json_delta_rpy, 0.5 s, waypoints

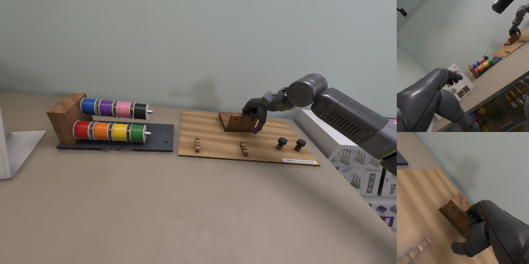R 617 -448 864, 10 0 -99, 99 2 10, 37, tips 15 11 124, 15 83 125, 6 43 74, -10 40 66, -21 39 60. L 199 330 1067, 45 -21 -87, -78 37 -50, 96, tips 15 12 123, 21 -106 124, 4 -106 125, -13 -107 122, -28 -104 102. Base. Head -24 20. Camera 236 -37 1175, 71 -39 -58, -39 -91 13

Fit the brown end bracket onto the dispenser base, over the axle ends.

{"right": {"position": {"x": -13.1, "y": -0.6, "z": -21.0}, "rotation": {"roll": 0.0, "pitch": 0.8, "yaw": -0.1}, "grip": 0.37, "thumb": {"thumb_x": 0.1, "thumb_y": 0.5, "thumb_z": -0.1}, "index": {"index_x": 0.2, "index_y": -2.0, "index_z": 0.0}, "middle": {"middle_x": 0.0, "middle_y": -0.1, "middle_z": 0.5}, "ring": {"ring_x": 0.0, "ring_y": 0.0, "ring_z": 0.1}, "little": {"little_x": 0.3, "little_y": 0.0, "little_z": 0.1}}, "left": {"position": {"x": -1.5, "y": 0.8, "z": 0.0}}, "base": {"forward": 0.1, "left": 0.0, "turn_left": 0.0}}
